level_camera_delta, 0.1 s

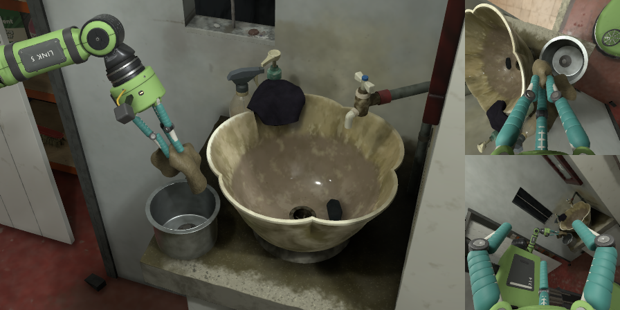R -167 295 217, 38 7 92, 87 32 -38, 102. L -135 702 813, 46 83 -32, -84 29 -46, 14. Camera 912, -3 67 75, 100 4 0

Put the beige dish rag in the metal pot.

R500500500 L496522471499510501494
